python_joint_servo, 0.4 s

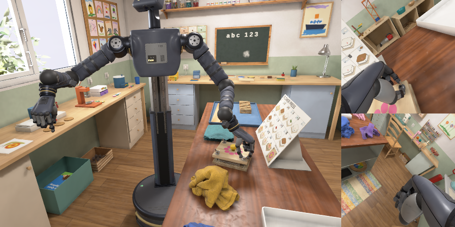R joints 27 57 -17 91 53 -67 11, 578 -445 294, 0 0 -100, 100 0 0, 0, tips 21 44 80, 17 48 125, 6 43 74, -10 40 66, -22 39 60. L joints 17 36 -33 82 1 -74 96, 537 391 74, 12 -5 -99, -44 -90 -1, 7, tips 16 -31 124, 15 -63 125, 6 -43 75, -10 -40 66, -21 -39 60. Torso joints 884. Base. Camera 1413 5 629, -94 4 -34, 6 100 -5
right.servo_j([0.469, 0.987, -0.298, 1.590, 0.924, -1.162, 0.193])
right.gripper.move(0.000)
right.move_thumb(0.021, 0.044, 0.080)
right.move_index(0.017, 0.048, 0.125)
right.move_middle(0.006, 0.043, 0.074)
right.move_ring(-0.010, 0.040, 0.066)
right.move_little(-0.022, 0.039, 0.060)
left.servo_j([0.300, 0.620, -0.567, 1.423, 0.019, -1.286, 1.675])
left.gripper.move(0.007)
left.move_thumb(0.016, -0.031, 0.124)
left.move_index(0.015, -0.063, 0.125)
left.move_middle(0.006, -0.043, 0.075)
left.move_ring(-0.010, -0.040, 0.066)
left.move_little(-0.021, -0.039, 0.060)
torso.move(0.884)
base.move(0.000, 0.000, 0.000)

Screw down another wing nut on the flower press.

right.servo_j([0.472, 0.987, -0.299, 1.588, 0.924, -1.163, 0.192])
right.move_middle(0.006, 0.044, 0.074)
right.move_ring(-0.010, 0.040, 0.067)
left.servo_j([0.365, 0.876, -0.793, 1.446, 0.382, -0.774, 0.936])
left.gripper.move(0.006)
left.move_thumb(0.015, -0.032, 0.124)
left.move_index(0.015, -0.061, 0.125)
left.move_ring(-0.010, -0.040, 0.067)
left.move_little(-0.021, -0.039, 0.059)
